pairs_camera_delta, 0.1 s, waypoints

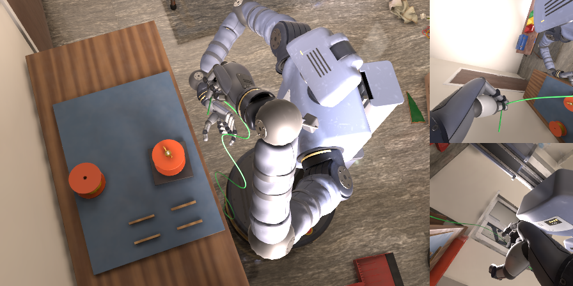R 12 -10 1491, -19 94 -30, 98 17 -10, 47, tips 15 5 123, 15 89 123, 6 44 75, -10 40 66, -21 39 60. L -1 -95 894, -57 19 80, 2 97 -22, 0, tips 16 -44 125, 24 -52 126, 7 -48 126, -10 -43 56, -22 -42 51. Base. Camera 2355, 1 -36 -93

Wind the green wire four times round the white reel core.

R: position x=+0 y=-1 z=+0 grip=+1 thumb thumb_x=-1 thumb_y=+0 thumb_z=+0 index index_x=+0 index_y=+0 index_z=+0 middle middle_x=+0 middle_y=-1 middle_z=+0 ring ring_x=+0 ring_y=+0 ring_z=+0 little little_x=+0 little_y=+0 little_z=+0 | L: position x=+1 y=+0 z=+0 rotation rx=+0.0 ry=-0.6 rz=+0.3 thumb thumb_x=+1 thumb_y=-24 thumb_z=-10 index index_x=-4 index_y=+14 index_z=-5 middle middle_x=-2 middle_y=+12 middle_z=-7 ring ring_x=+0 ring_y=+0 ring_z=+0 little little_x=+1 little_y=+1 little_z=+0 | base forward=+1 left=+0 turn_left=+0.0
